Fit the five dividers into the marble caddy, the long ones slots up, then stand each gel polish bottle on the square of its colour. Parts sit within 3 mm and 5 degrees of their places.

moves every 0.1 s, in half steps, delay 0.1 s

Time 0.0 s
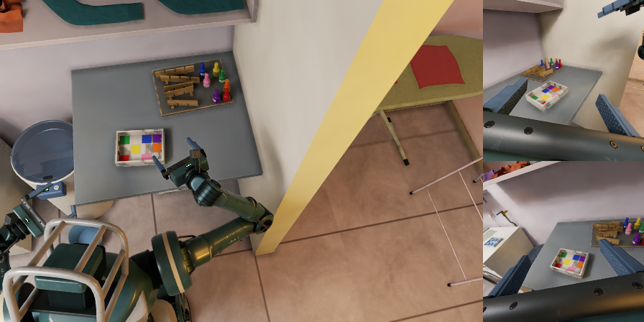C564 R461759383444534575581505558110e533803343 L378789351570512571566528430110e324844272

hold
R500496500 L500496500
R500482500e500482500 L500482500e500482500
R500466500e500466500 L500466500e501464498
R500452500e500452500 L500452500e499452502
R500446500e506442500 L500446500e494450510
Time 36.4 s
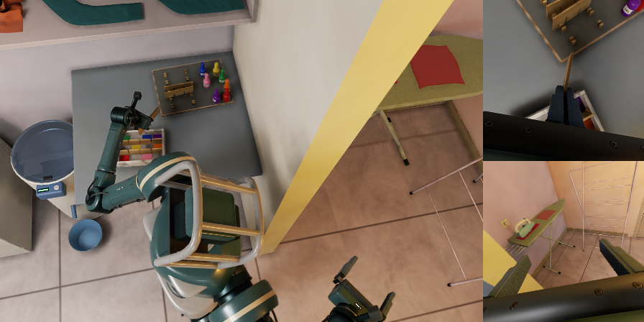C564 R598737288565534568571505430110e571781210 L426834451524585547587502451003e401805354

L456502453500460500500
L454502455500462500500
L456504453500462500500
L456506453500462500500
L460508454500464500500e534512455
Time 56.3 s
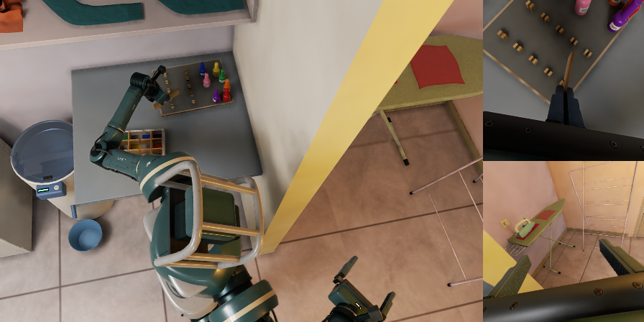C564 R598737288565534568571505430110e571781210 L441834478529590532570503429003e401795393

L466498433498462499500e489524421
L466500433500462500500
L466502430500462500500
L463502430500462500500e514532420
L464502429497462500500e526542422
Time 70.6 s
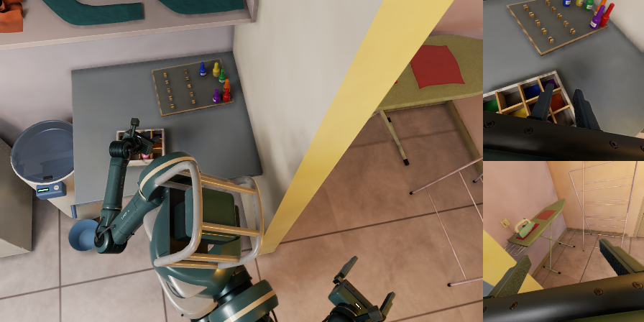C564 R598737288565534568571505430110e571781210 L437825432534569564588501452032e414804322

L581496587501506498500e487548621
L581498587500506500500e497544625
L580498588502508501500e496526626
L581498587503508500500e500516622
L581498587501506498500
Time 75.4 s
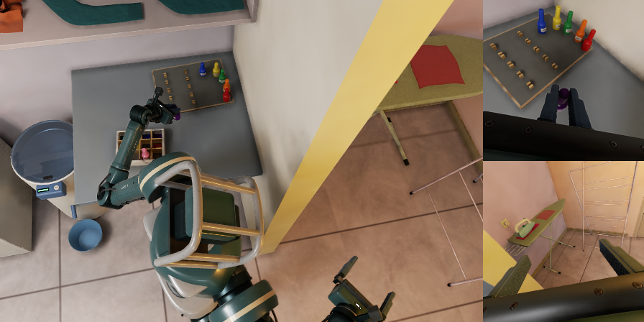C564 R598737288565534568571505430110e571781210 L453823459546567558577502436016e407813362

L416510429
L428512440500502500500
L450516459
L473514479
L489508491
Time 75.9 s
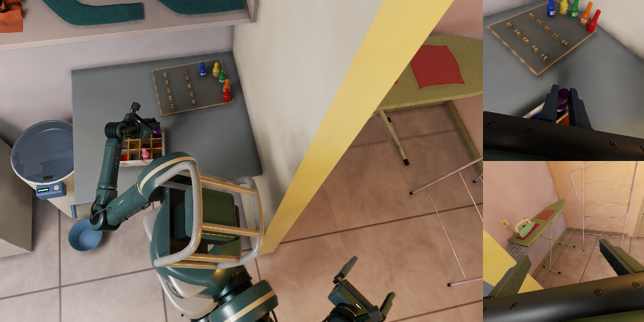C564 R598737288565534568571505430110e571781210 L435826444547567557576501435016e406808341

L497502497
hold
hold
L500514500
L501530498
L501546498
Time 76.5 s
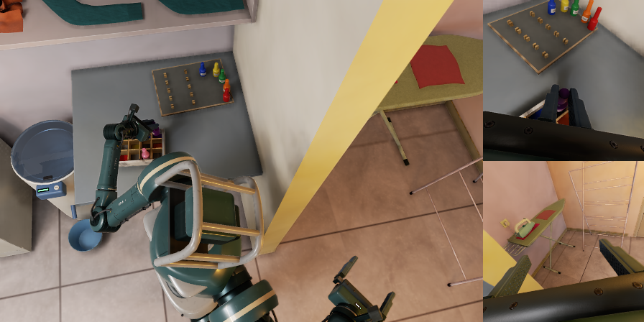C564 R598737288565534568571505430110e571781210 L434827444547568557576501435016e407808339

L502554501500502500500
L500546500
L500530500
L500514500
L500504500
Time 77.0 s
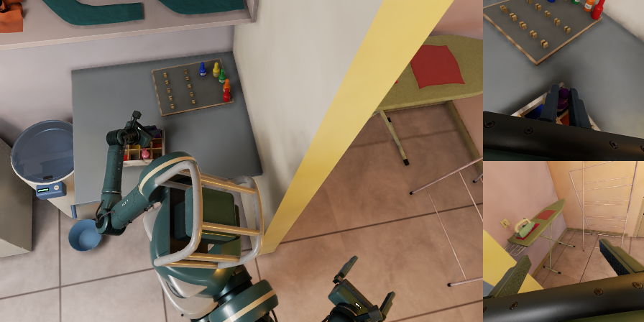C564 R598737288564534568571505430110e571781210 L435838443548567556575501434016e410811338

hold
hold
L498504499499500502516
hold
hold
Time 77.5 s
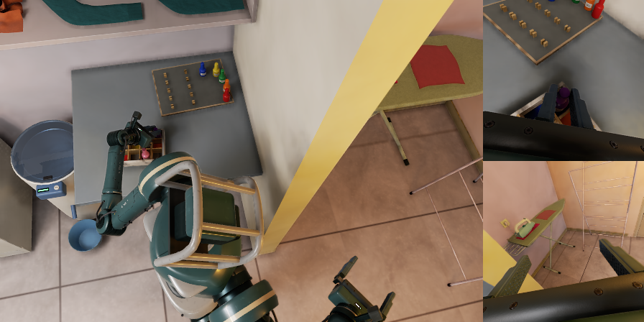C564 R598737288565534568571505430110e571781210 L435839443548567556575501434020e411811338

L500498500
L500490500
L500476500
L509460508e490496515
L527448521500504500500e484498534
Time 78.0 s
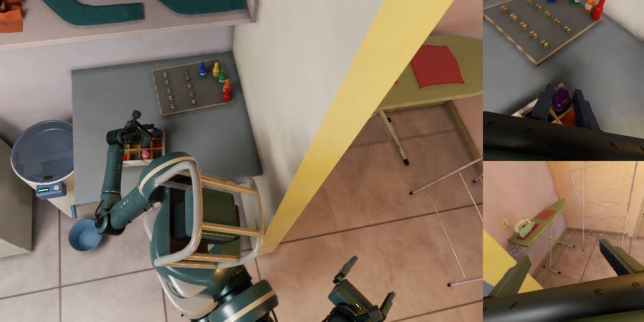C564 R598737288565534568571505430110e571781210 L434837443547568556576501435032e410810338

L549450538500508500500
L569462552499510502500
L581476560497512503500
L584484562497512503500
L585490564497512503500
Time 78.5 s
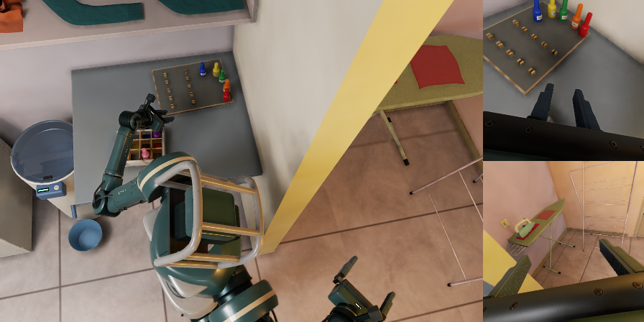C564 R598737288565534568571505430110e571781210 L450826455551569552570502429032e405810354

L585494564497512503500e513504607
L585496564497512503500
L585498564497512503500
L585500564497512503500
L585500564497512503500
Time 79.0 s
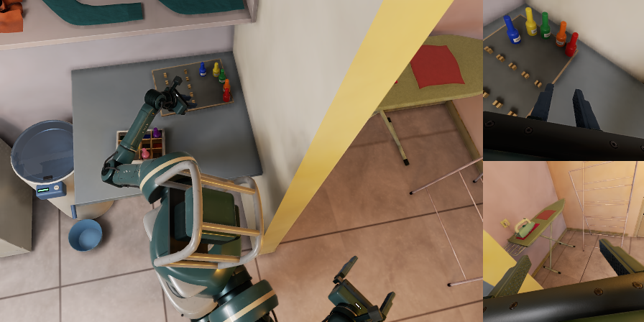C564 R598737288564534568571505430110e571781210 L472825471554572544562502422032e408810382

L585502564499512502500
L585502564499512502500
L582506561499510502500e550476583
L579508558500510503500e555476577
L566512547499508502500
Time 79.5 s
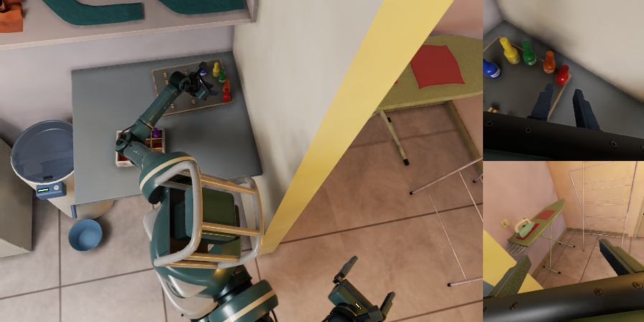C564 R598737288565534568571505430110e571781210 L494826488556574537554502416032e418804407

L545512531499506502500
L524512515500504500500
L510506506
hold
hold
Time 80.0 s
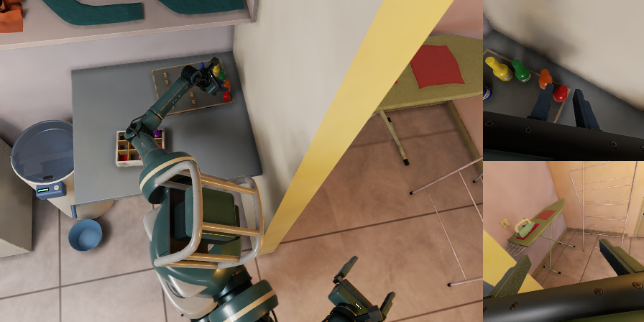C564 R598737288565534568571505430110e571781210 L502829494556575535550502414032e426800416

hold
L504512501
L510524504
L516538506
L518542507
L515540508
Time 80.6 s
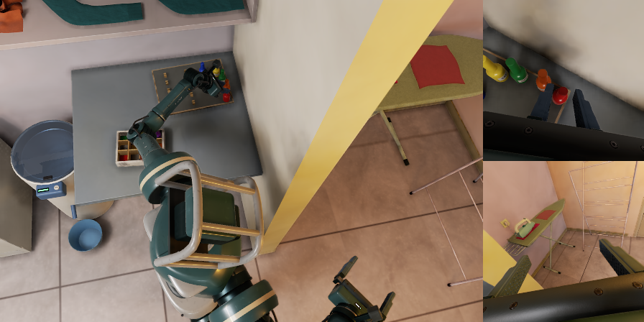C564 R598737288565534568571505430110e571781210 L504834494557575535550502413032e428802416

L509530505
L504518501
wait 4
L499500502
hold
L499498502
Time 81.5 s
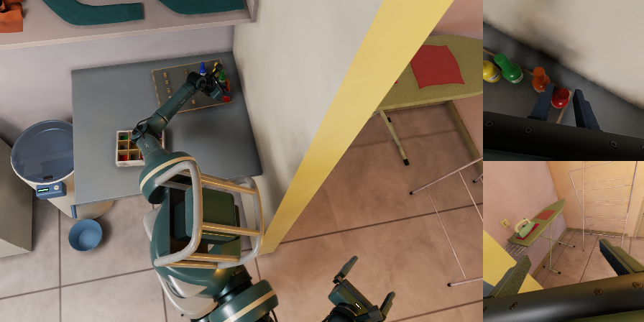C564 R598737288565534568571505430110e571781210 L506840495557575535550502413032e431804416

L499498502498502499500
hold
L500500500500500500500
L500500500500500500480
L500500500500500500500
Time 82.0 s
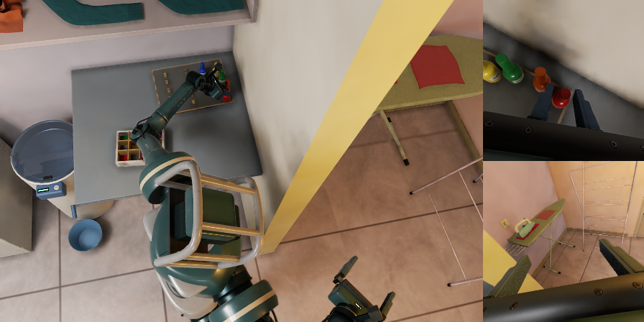C564 R598737288565534568571505430110e571781210 L506840496557575534550502413032e431803416

hold
hold
hold
hold
L501500498500500500494
Le495492503
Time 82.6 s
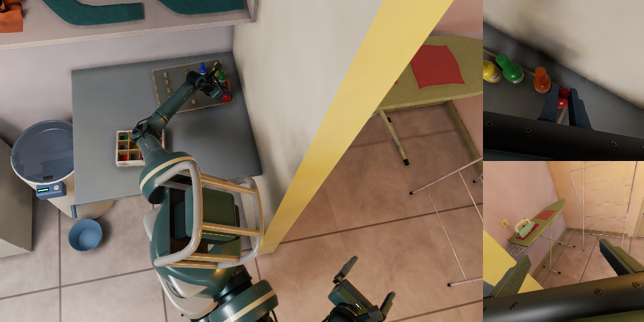C564 R598737288565534568571505430110e571781210 L506840496557575534550502413016e431803416

L502500501e486478509
L500498503e483468514
L499486502e484472512
L498468499
L490442494500498500500
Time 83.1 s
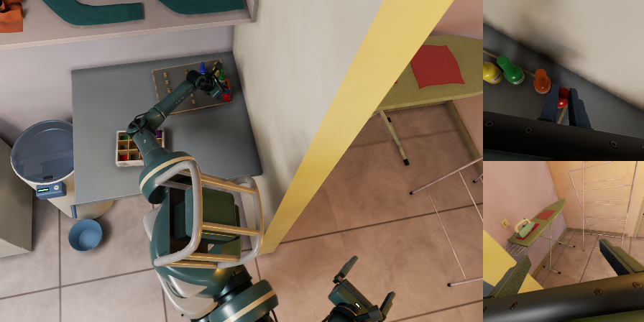C564 R598737288565534568571505430110e571781210 L506838496557575534549501413016e428798418

L476420485500494500500
L455422466500490500500e452486476
L436438452500486500500e446508453
L421456442499482502500e446526434
L412466436499480502500
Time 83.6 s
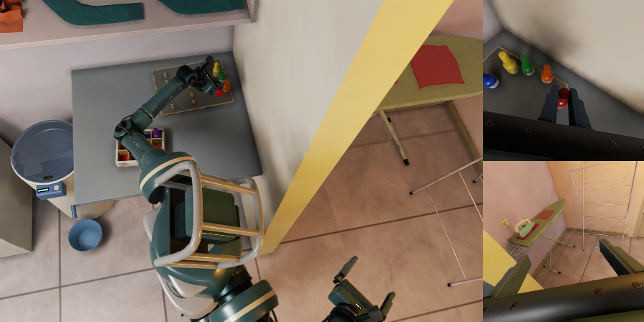C564 R598737288565534568571505430110e571781210 L496821488554575539557502418016e418795414

L409478434499480502500
L409486434500480500500
L408490433500478500500
L408494433499478502500
L409498431497480500500e483530398
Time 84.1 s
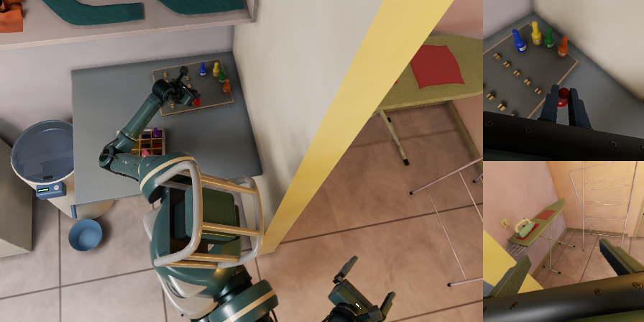C564 R598737288565534568571505430110e571781210 L473815471546574548571502430016e407803392

L407500430498480499500e490530393
L407502430500478500500
L407502430499478502500
L407504430500478500500
L409506428498480499500
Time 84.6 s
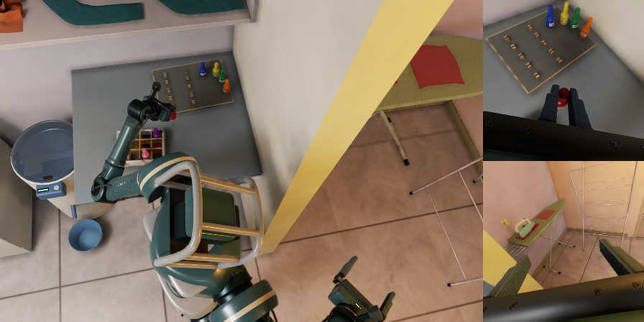C564 R598737288565534568571505430110e571781210 L449814454536575556583502444016e403808365

L409506428498480499500
L410506432500480500500
L409510431500478500500
L412512431500478500500e543496408
L410516430500480500500e550498416
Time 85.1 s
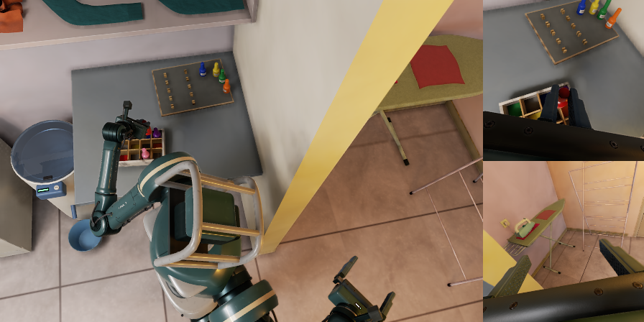C564 R598737288565534568571505430110e571781210 L428815438527574561591501459016e407807337

L412522431500480500500e537472412
L418530436500480500500e524454418
L425536443500482500500e525458432
L448540460500488500500e524478457
L472538478e514486475
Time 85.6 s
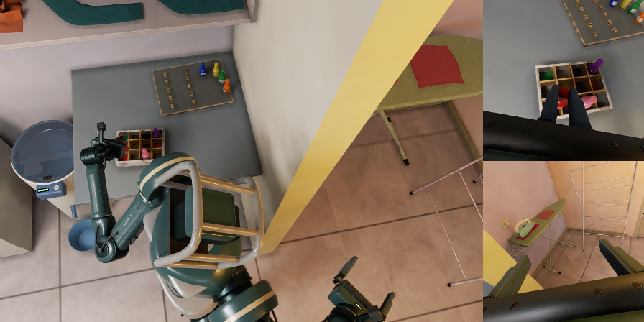C564 R598737288565534568571505430110e571781210 L404822420515574565597501477016e416800315

L488526492499496502500e505490488
Le500494494
hold
hold
L502500501
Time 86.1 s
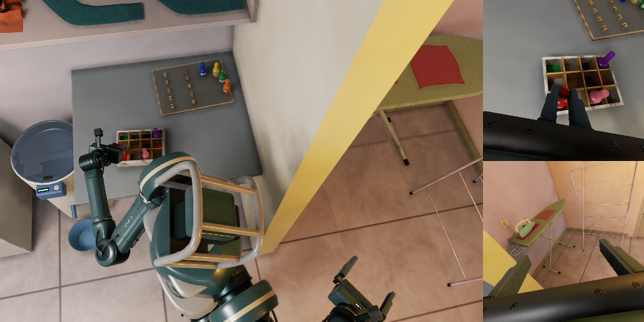C564 R598737288565534568571505430110e571781210 L402827418513575565598502479016e418798312

hold
L500506500
L501518498501502498500
L501534498e508500494
L501548498e505496494
L500550500e504498495
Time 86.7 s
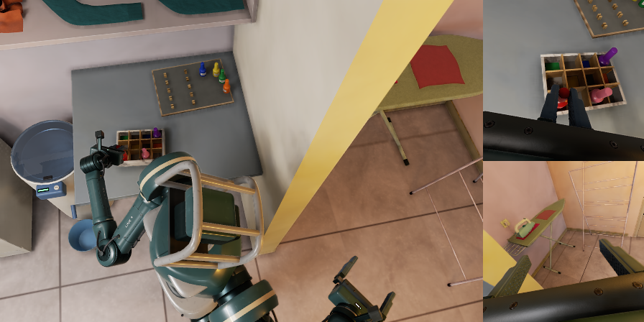C564 R598737288564534568571505430110e571781210 L402831418514574565597501478016e419799312

L500540500e503500497
L500526500e498496496
hold
hold
hold
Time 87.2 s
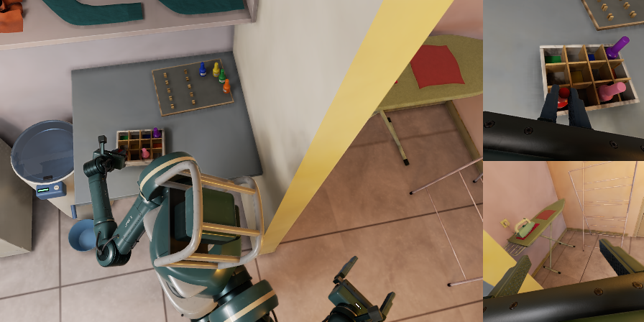C564 R598737288564534568571505430110e571781210 L402839418514574566597501478016e419798311

L500502500500500500516
hold
hold
hold
L500492500
L500478500e502502501
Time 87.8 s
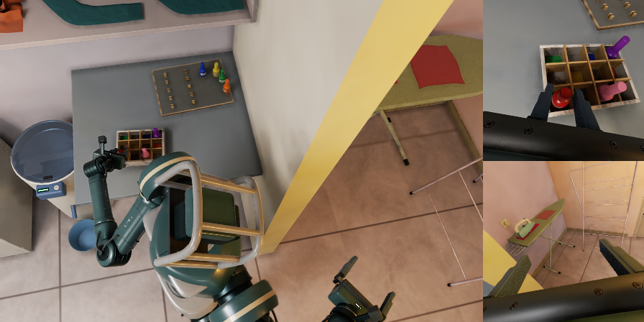C564 R598737288565534568571505430110e571781210 L402839418514574566597501478032e419798311

L503456503e499504504
L511430512e492506512
L524416527e482512524
L544426547501498498500e473520543
L561446564e476542567
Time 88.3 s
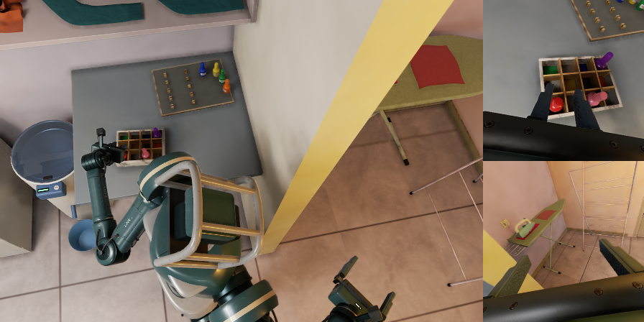C564 R598737288565534568571505430110e571781210 L404826420514574566598501478032e418799313

L570470575503498500500e480552584
L576486580503498500500e480550589
L579496583e481542595
L578498581503496500500
L578500581
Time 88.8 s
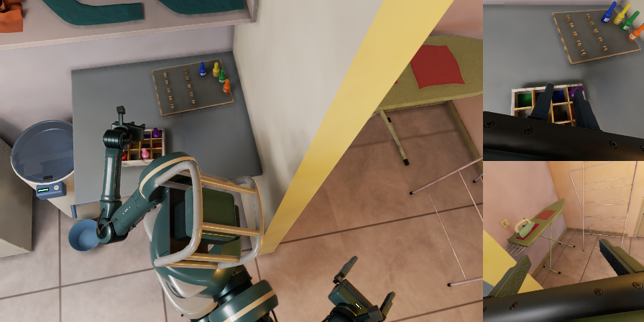C564 R598737288564534568571505430110e571781210 L422818439513573568598501480032e412810334

L576500580503496500500e489520604
L576498580e493514608
L579500580
L579500580503498500500
L578500581503496500500
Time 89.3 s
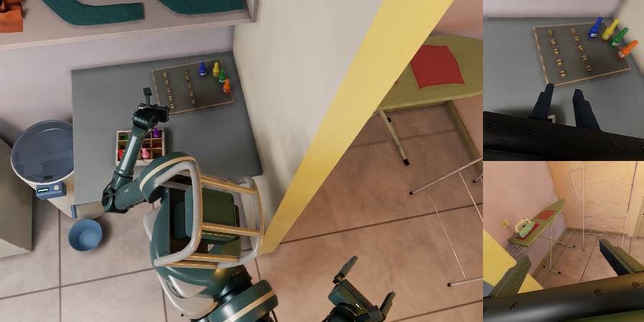C564 R598737288564534568571505430110e571781210 L443817460511571570598501483032e411816362

L578498581
L578498578503498500500
L578498578503498500500
L578498578503498500500
L579498580504498498500
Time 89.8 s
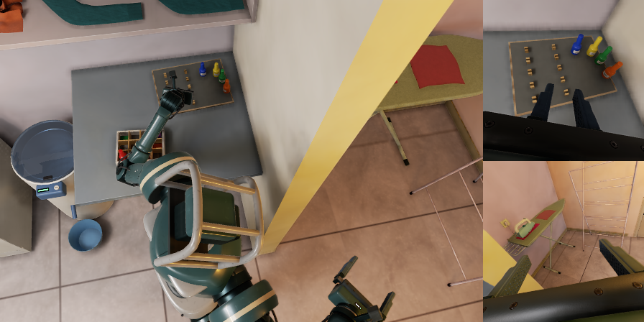C564 R598737288565534568571505430110e571781210 L463817480509569572599502485032e420817389

L579498580504496498500e536466587
L581498581e518438595
L579500580501498498500e511418597
L578504578503498497500e519414591
L576514577503498497500e538428578
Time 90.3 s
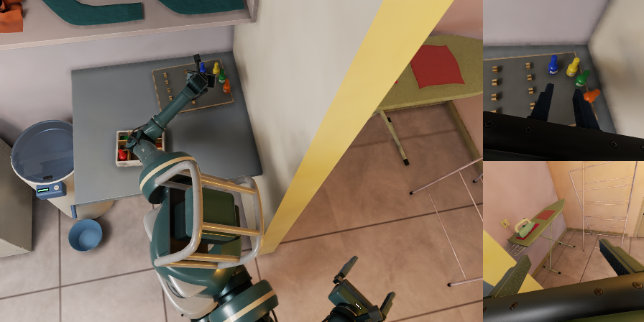C564 R598737288565534568571505430110e571781210 L484817501507567574599502488032e427805413

L570532569501498498500e553454557
L556546554501498498500e555482535
L535548530e534494516
L518540510e512496505
L507522501
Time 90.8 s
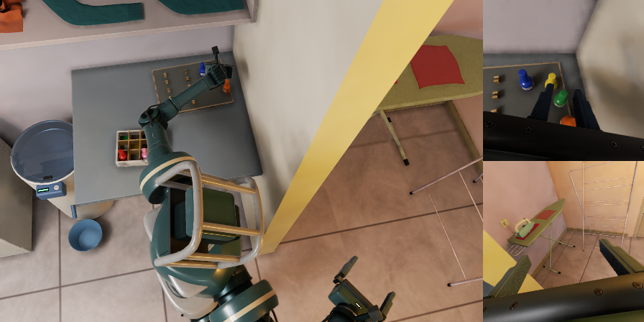C564 R599737288565534568571505430110e571781210 L498825517506566575600502491032e439794426

hold
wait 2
L501502498
hold
L501502498
L501502498
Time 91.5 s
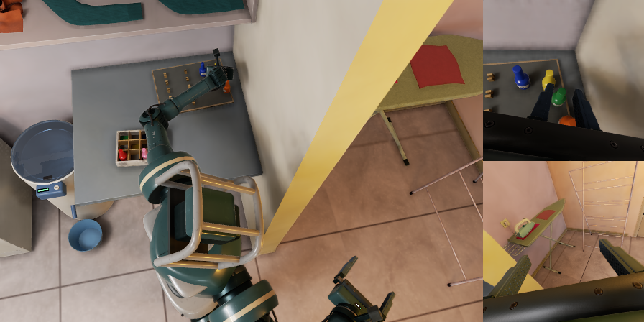C564 R598737288564534568571505430110e571781210 L499828517507566575599502490032e439794427

L501502498
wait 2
L502512504
L502524510
L501538517
L501542520
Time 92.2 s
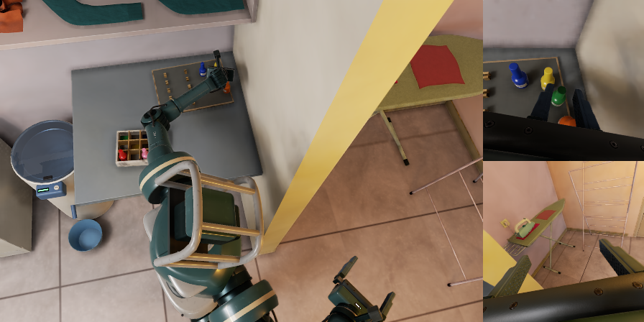C564 R598737288565534568571505430110e571781210 L500831518507566575599502489032e440795426

L501540517500502500500
L502528513
L500516506
hold
hold
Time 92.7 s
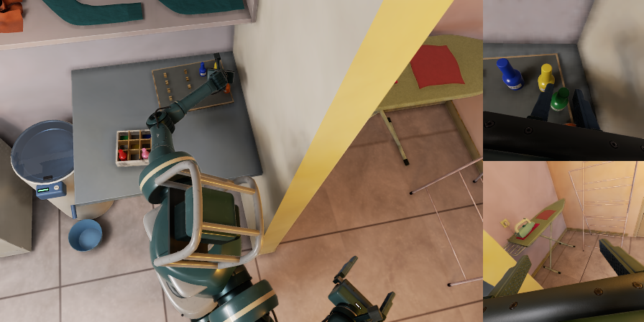C564 R598737288565534568571505430110e571781210 L500839521508566575599502488032e445797426

hold
hold
hold
L499498502
L497498503
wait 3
L500498500500500500480
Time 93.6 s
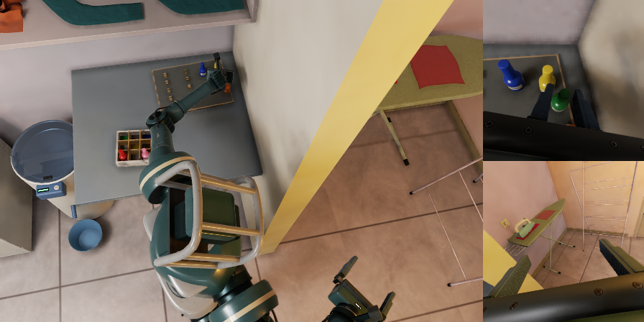C564 R598737288565534568571505430110e571781210 L500839522508566575599502489032e444797426

hold
hold
hold
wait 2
L500492500500500500494
L500474500
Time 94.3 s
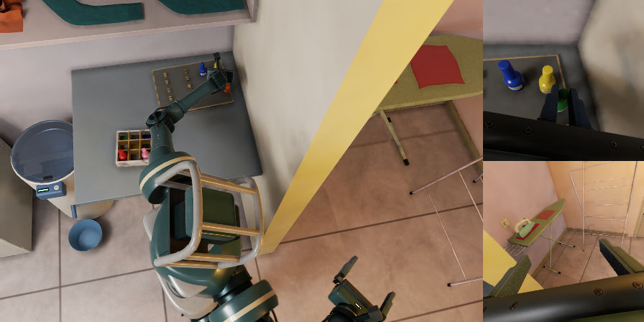C564 R598737288565534568571505430110e571781210 L500838522508566575599502489016e444797426

L491456495
L478446483
L460450470500498500500e432458499
L445464457e415446494
L438476449e412454482
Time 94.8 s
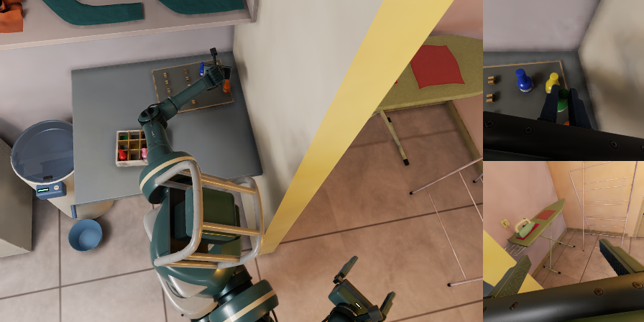C564 R598737288564534568571505430110e571781210 L495828518507566575599502489016e436791427

L435484443e422490461
L431490442e431522442
L419494437
L412494434
L406496428
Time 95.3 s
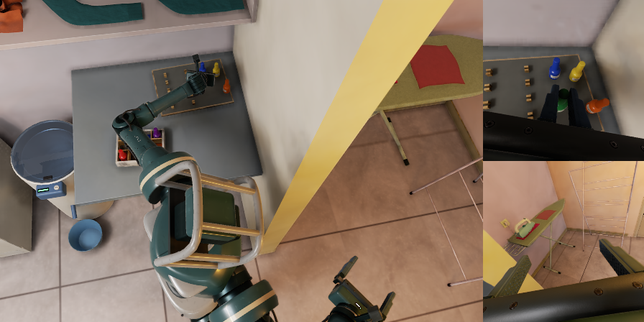C564 R598737288565534568571505430110e571781210 L478824504508566575599501489016e416790416

L404498427500496500500
L403498426e443518398
L403500426e446506392
L404500424500498503500e460512385
L404502424e484536375
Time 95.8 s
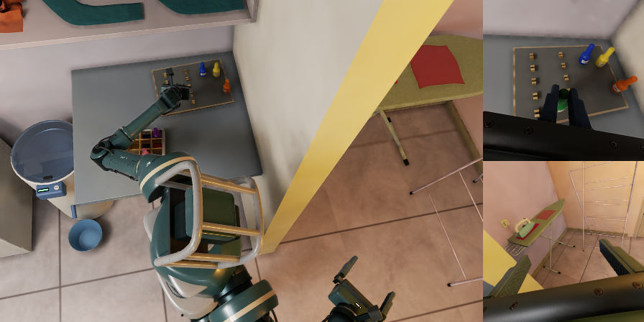C564 R598737288564534568571505430110e571781210 L455823485507566574600501491016e400796390

L407504424500498500500e507552371
L407504424e516542373
L410504424500498500500e523530382
L410504424e531526389
L410504424e536518398
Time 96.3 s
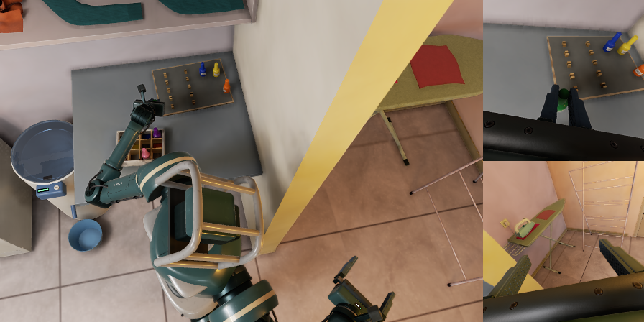C564 R598737288565534568571505430110e571781210 L433823468505566575600501492016e400805358

L410504427e533508407
L412506428500498500500e537506418
L414508428e533500425
L428510440e532502445
L446514455e527506466
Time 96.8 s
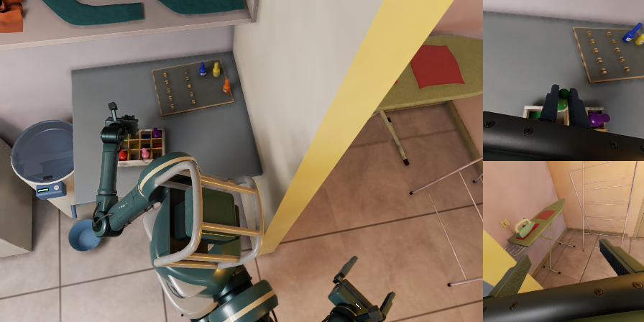C564 R598737288565534568571505430110e571781210 L408824447504567574600501493016e409808334

L469514475e519506482
L486508488
hold
hold
hold
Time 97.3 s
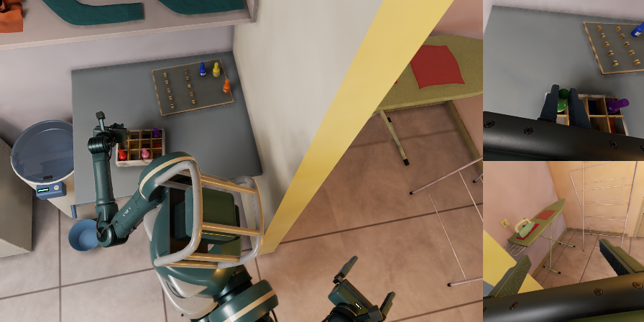C564 R598737288565534568571505430110e571781210 L399826440504567574600501494016e413808329

hold
hold
L502500501
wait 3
L500514500
L499528502500498500500
L499546502
L500552500
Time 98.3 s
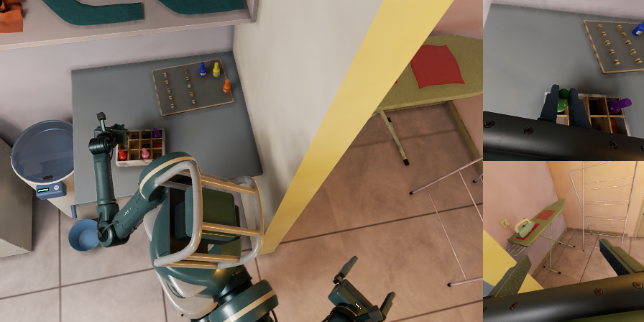C564 R598737288565534568571505430110e571781210 L400829441503567574600501494016e414809329

L500546500
L500530500
L500514500
hold
hold
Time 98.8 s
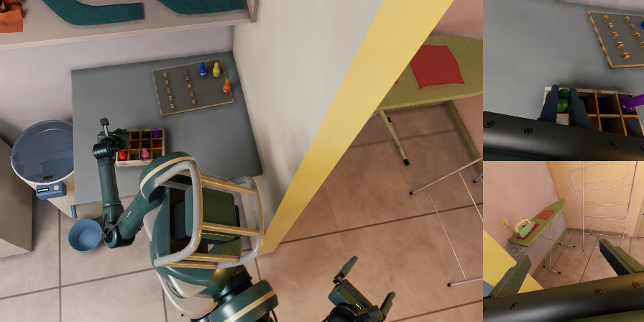C564 R598737288565534568571505430110e571781210 L400838441503567574600502494016e418812329

hold
L500504500497500500516
hold
hold
L500500500
hold
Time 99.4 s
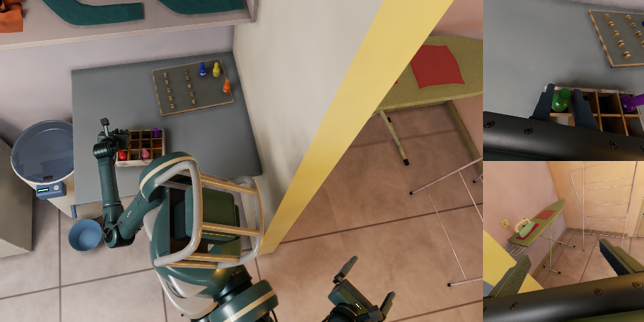C564 R598737288564534568571505430110e571781210 L400838441503567574600502494032e418812329

hold
L500490500
L500474500
L505450504
L509424511501500498500
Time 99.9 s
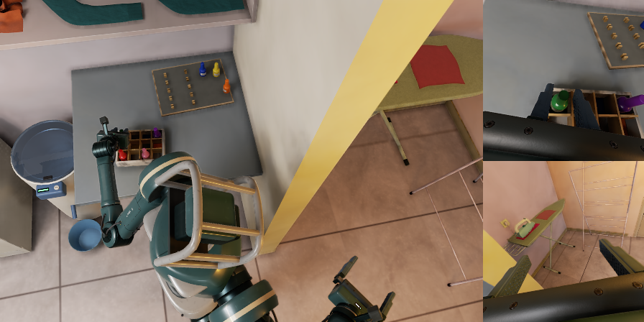C564 R598737288565534568571505430110e571781210 L400835441503567574600502494032e417811329

L524414527503502500500
L543424548503504500500
L558446567
L568472580500504500500e479518594
L572490584500506500500
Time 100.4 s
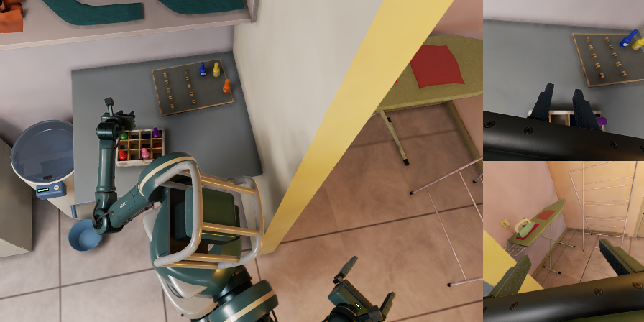C564 R598737288565534568571505430110e571781210 L410817452504566575600502493032e408809339

L575496584
L574498583502504501500
L575500584503506500500
L575500584
L575498584500506500500
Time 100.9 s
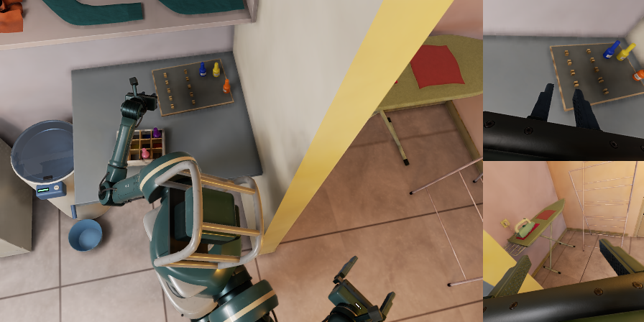C564 R598737288564534568571505430110e571781210 L429817474508565575599502488032e408813364

L574498583500506500500
L574498583
L575498584503504500500
L575498584503506500500
L575500581
